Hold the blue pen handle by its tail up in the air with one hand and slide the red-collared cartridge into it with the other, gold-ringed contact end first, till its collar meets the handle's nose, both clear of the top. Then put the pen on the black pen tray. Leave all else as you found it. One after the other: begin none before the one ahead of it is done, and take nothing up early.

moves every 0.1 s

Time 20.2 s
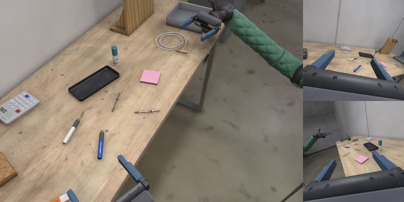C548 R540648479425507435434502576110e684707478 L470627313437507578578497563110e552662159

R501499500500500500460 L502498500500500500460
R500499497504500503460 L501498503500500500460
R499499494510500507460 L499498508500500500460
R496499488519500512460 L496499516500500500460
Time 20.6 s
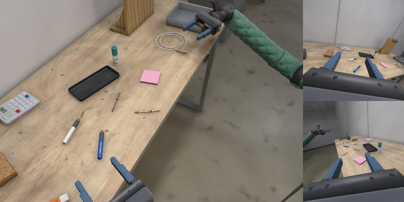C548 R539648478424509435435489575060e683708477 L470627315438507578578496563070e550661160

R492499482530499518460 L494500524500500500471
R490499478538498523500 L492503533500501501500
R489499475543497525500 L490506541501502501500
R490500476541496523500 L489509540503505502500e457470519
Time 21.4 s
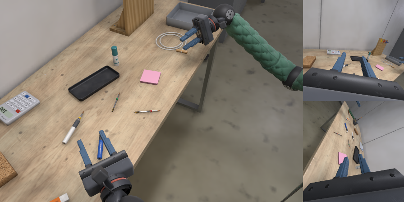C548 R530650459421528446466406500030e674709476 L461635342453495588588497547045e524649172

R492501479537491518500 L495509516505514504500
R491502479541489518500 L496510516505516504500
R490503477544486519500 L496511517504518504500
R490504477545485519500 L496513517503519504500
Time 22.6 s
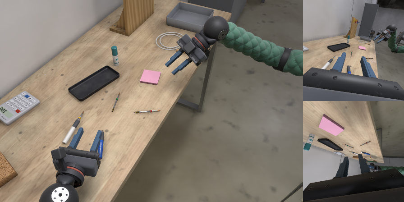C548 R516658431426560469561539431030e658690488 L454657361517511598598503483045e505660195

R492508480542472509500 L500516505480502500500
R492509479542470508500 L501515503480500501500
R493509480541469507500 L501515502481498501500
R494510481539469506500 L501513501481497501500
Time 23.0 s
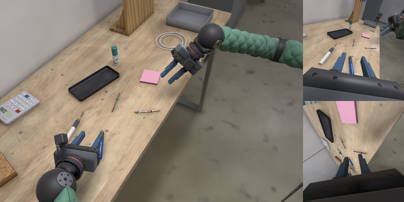C548 R512663423431569477572570497030e650679492 L454664363516538591599499483045e499651198

R493511480540467505500 L502513500481496501500
R493511480539465504500 L502512499481495501500
R493511481537465502500 L503512498481495501500
R493512482536464501500 L504511497481495501500
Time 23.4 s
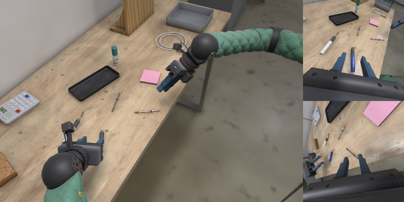C548 R508668414438577486551553567030e639666494 L455670362510562578599497490045e496646201

R494513482535463500500 L504511496482494502500
R495512482532465499500 L503510495483494502500
R496511485527469498500 L503508496485495501500
R496510487521474497500 L504507496487495501500
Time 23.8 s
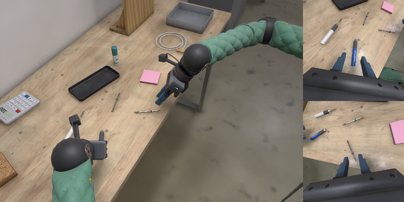C548 R505674407446584493509514599030e628654494 L455675360502579561600498499045e493645206

R497509489516481497500 L503506496488496502500
R499506491511488498500 L503503496491497502500
R499504494506493498500 L503502498493497501500
R500502496 L502501499496498500500
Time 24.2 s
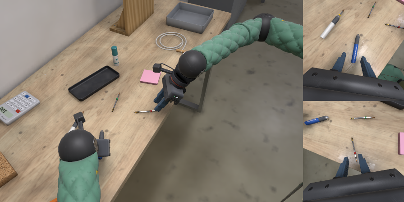C548 R504677404450586496493500600030e622649492 L456677359498586551600500504045e491645209

R500501498501500499500 L502500499497499500500
hold
R501498499
hold
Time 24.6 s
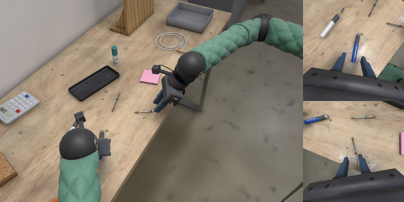C548 R504678403450587497493500600030e621649491 L456678359498587550600500505045e490645210

hold
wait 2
R503498501 L502497500
R503497501
L502497501
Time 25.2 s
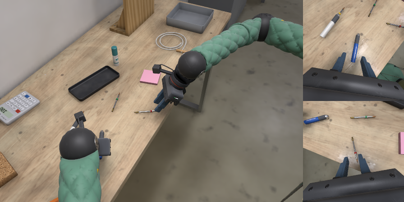C548 R504677404450587497494500600030e621649491 L456677359498587550600500505045e490645210

hold
hold
L502504502
L503510505
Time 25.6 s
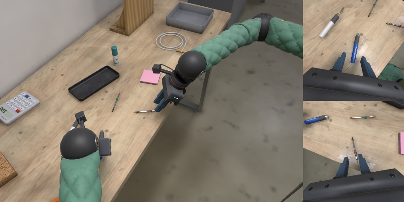C548 R504677403450587497494500600030e621649491 L457679359498587550600500505045e490645210

L503514508
L503514508
L503511506
L502506504
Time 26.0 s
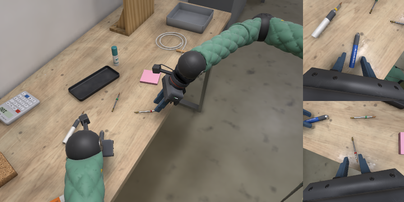C548 R504677404450587497494500600030e621649491 L457685362498587550600500505045e489648213

L502502502
hold
hold
L501498500500499500460
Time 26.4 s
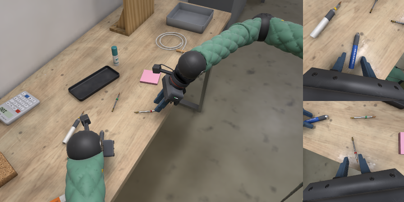C548 R504677403450587497494500600030e621649491 L457685363498587550600500505045e489648213

L501498500500499500460
L501498500500500500460
L501498500500500500478
hold
hold
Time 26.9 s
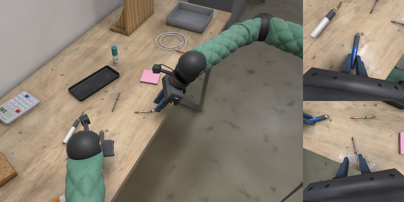C548 R504677404450587497494500600030e621649491 L457685363497587550600500506015e489648213

hold
hold
L502490501501502501500
L502482503501504502500
L501475505501507503500
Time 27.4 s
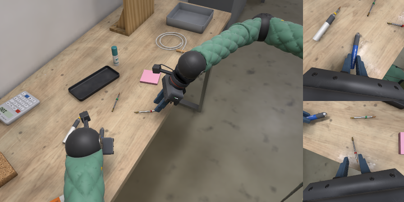C548 R504677403450587497494500600030e621649491 L457681363498586551600501502015e489648213

L501471509502509504500
L502474512503513505500e493499512
L503482514504516506500e493501514
L503486516505517507500
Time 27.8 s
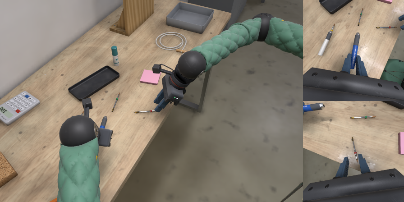C548 R504677404450587497494500600030e621649491 L458672369502584555598510481015e487646217

L502489516505517507500
L502490515504518507500
L503491516504518507500
L503491516505518507500
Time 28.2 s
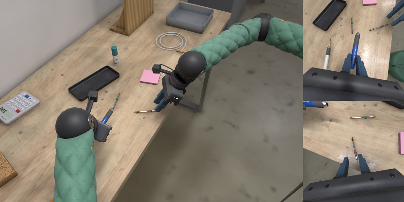C548 R504677404450587497494500600030e621649491 L458668375509580559588521458015e485648222

L502490515505518507500
L503490515504518507500
L503490516504517507500
L503490515504517507500
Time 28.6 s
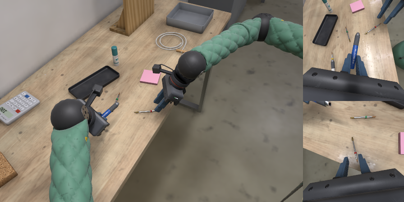C548 R504677404450587497494500600030e621649491 L459665382517578561572533438015e482651229

R501499500 L503490515505518507500
R500504502 L502491515505518507500
R498510504 L503491515504517507500
R497514504 L503491514504516507500
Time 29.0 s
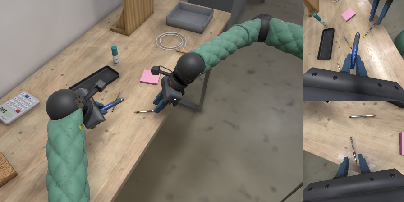C548 R503681405450587497494500600030e621650491 L460662388525576560550544425015e480653237

R497515503 L503492513503515506500
R498511501 L502493510503512505500
R499506500500500500470 L502494507502509504500
R501502500 L502496504501505502500
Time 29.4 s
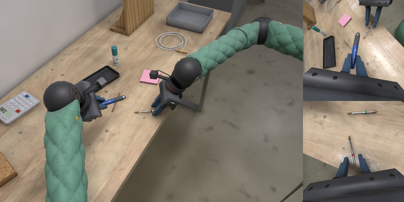C548 R502685405450587497493500600030e622653491 L460660392530575559534549420015e478654243

L502497503501503501500
hold
L502497501500501501500
hold
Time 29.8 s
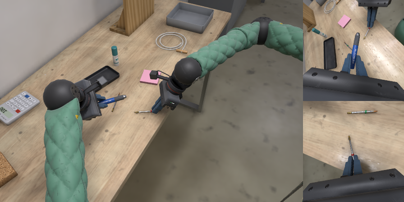C548 R502685405450587497494500600004e622653491 L460659393530575558531550419015e478654244

hold
hold
R501492500499499500500
R502484500497497500500
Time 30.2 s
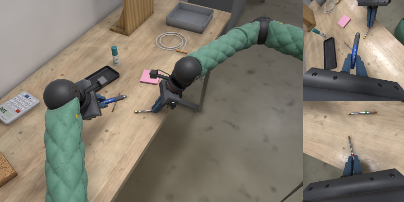C548 R502684405451587495492501600004e622652491 L460659393530575558531550419015e478654244

R502476500495496500500
R502471501493495499500
R502470503491492499500
R501471505489490499500
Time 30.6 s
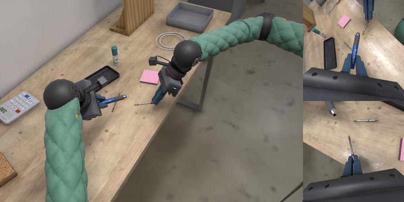C548 R502672406453586481483512598004e624649493 L460659392530575558531550419015e478654244

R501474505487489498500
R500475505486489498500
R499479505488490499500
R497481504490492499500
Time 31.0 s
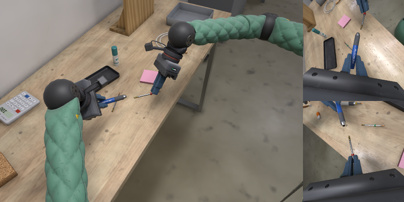C548 R501663408459582459469530590004e628650494 L460659393530575558531550419015e478654244

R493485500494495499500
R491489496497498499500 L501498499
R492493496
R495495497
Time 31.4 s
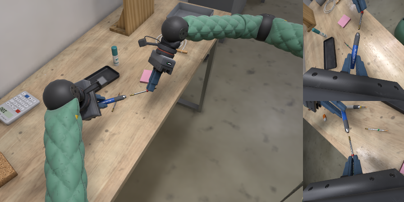C548 R498659407462580454467534588004e624650493 L460660392530575558531550419015e478654244

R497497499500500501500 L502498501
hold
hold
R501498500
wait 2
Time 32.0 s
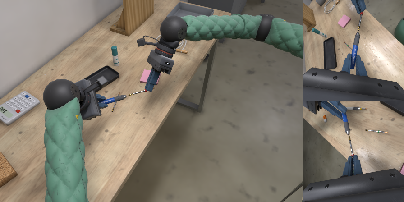C548 R497659407461580454466534588004e623650492 L460659392530575558531550419015e478654244

hold
R499499498
R497499497
R496499497
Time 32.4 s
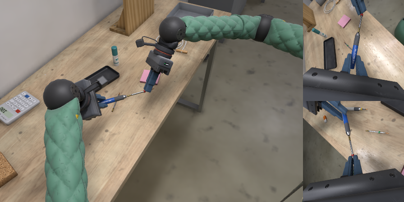C548 R495659406461580454466534588004e622650492 L460659393530575558531550419015e478654244

R497498498
R497498498
R498498499
R499499499
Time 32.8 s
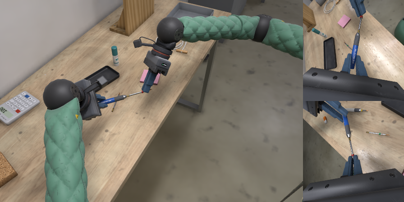C548 R494659405461580454466534588004e620650491 L460659393530575558531550419015e478654244

hold
hold
hold
R496498499
R491498496500499500500
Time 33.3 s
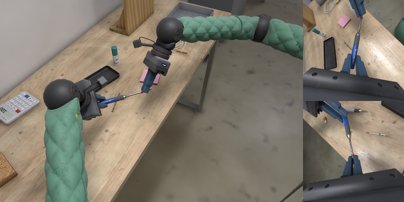C548 R493659405461580454466534588004e619650490 L460659393530575558531550419015e478654244

R487499494
R486499494500500501500
R484498493
R484497493
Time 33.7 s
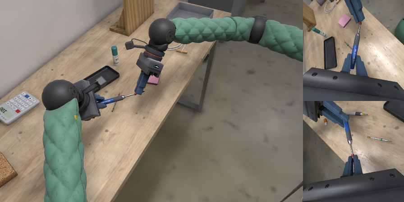C548 R487659403462580454465534587004e614649487 L459659392530575559531550419015e478654244

R486498493
R488499494
R491499496
R493498497
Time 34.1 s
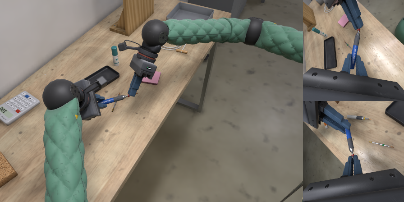C548 R482659401462580454465534587004e609649485 L459659392530576558531550419015e478654244

R496498498
R498498499
R500499500
R503499501
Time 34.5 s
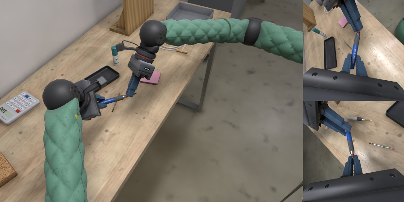C548 R480659400462580454465534587004e608649484 L460659392530575558531550419015e478654244

R504499501
R504498502
R504498501
hold
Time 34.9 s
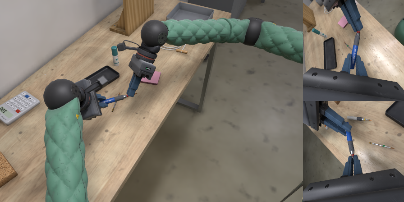C548 R481659401461580454466534587004e609649484 L460659393530575558531550419015e478654245

L500498499500500500500
hold
R502498501500499500526
hold
R502498501500500500500
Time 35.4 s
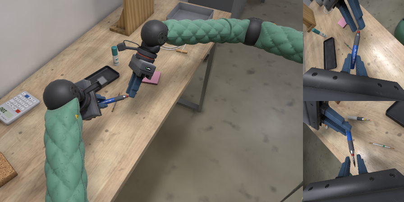C548 R481659401462580453465534587031e609649484 L460660392531575558531550419015e478654244

R502499500
R503498500
R507496503
R512494507
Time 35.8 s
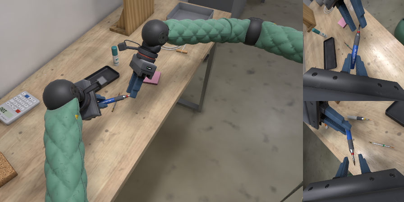C548 R482659401461580454465534587030e610649485 L460659392531575558531550419015e478654244

R519491510501500500500
R525488513503500500500e516493511 L501498501e498499506
R530486515507499501500e518484514 L498500506498498499500
R532485516511499501500e517482513 L494501512496496498500
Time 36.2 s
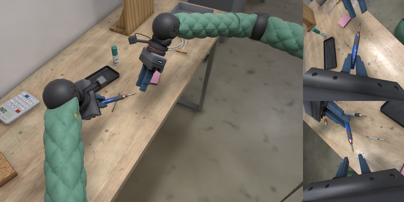C548 R492655406461582458465529589030e618645491 L459660393530576558532549419015e478653245

R529487514512499501500e513483510 L488503521494494496500
R524490511511500500500 L483504529492492494500
R518493508509500500500 L479507535490490493500
R513493506507499500500 L475507540489489493500
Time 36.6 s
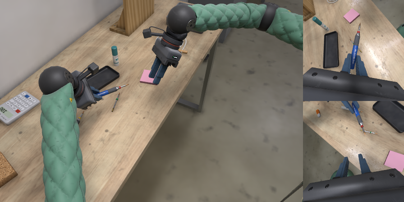C548 R502651411461587471464514592030e624638495 L452662405531579552545536418015e474652261

R509495503504499500500 L475508541489488492500
R506496502503500500500 L475509542488488492500
R504498501 L476513539488488493500
L477517538489489493500
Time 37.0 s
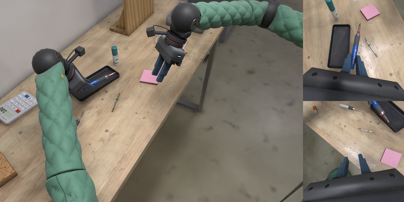C548 R504650412461589475464510593030e625635495 L441668423533584543562515423015e473648286

L480518532491490495500
L484517524493492496500
L489512516495495497500
L494509510497497498500
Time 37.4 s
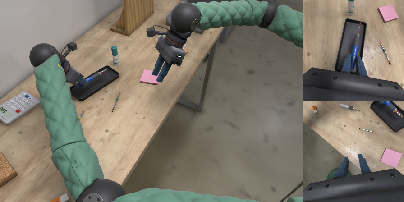C548 R504650412461589475464510593030e625635495 L434675434536586537571501429015e475646303

L497504506499498500500
L499501503499499500500
L500499501
hold
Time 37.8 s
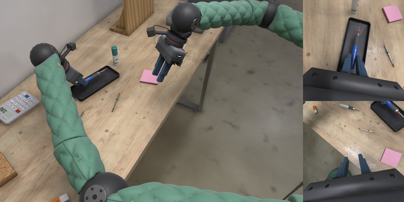C548 R504650412461589475464510593030e625635495 L432677436535586536572500430015e475646306

L501498500
hold
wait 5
L502504499
L502509500
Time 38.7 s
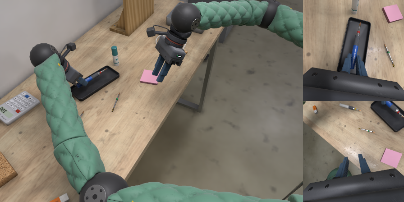C548 R504650412461589475464510593030e625635495 L432678436535586536572500430015e475647306

L502512500
L502512500
L502510500
L502505500
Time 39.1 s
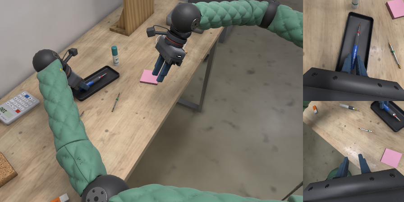C548 R504650412461589475464510593030e625635495 L433684436536586536572500430015e476649306

hold
hold
hold
L501498500500499500514
hold
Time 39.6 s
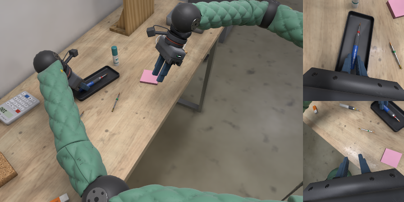C548 R504650412461589475464510593030e625635495 L433684436535586536572500431015e476650306

hold
hold
hold
hold
L501495499
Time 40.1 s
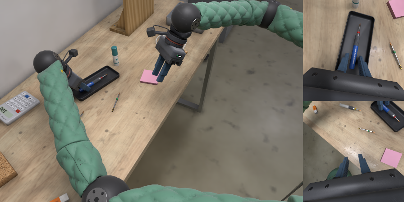C548 R504650412461589475464510593030e625635495 L433684436535586536572500431029e476650306

L500488499
L501479497
L502471495
L508466490500500500521
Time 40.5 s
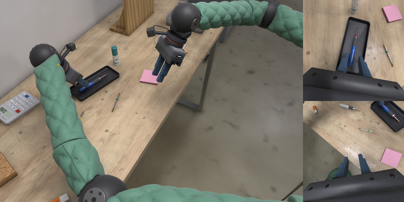C548 R504650412461589475464510593030e625635495 L433675434535586537572500431029e475646304

L517462485
L523464482
L525469483
L522475485
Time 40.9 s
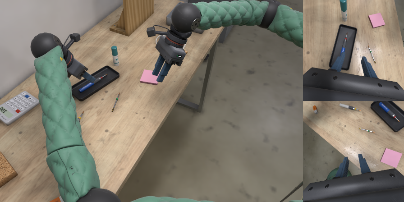C548 R504650412461589475464510593030e625635495 L442661427535586537572500431050e473643295

L516481490
L511488494
L508492496
L505495498
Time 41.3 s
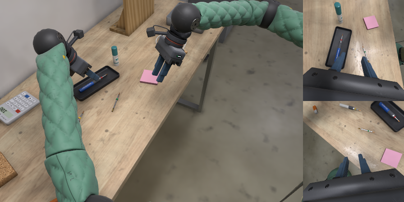C548 R504650412461589475464510593030e625635495 L446657424535586537572500431050e472642290

hold
L502498500
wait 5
L502498501
hold
hold
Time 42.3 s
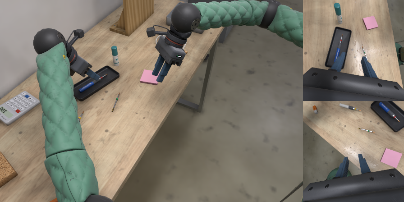C548 R504650412461589475464510593030e625635495 L446657424535586536572500431050e472642291

hold
hold
hold
hold
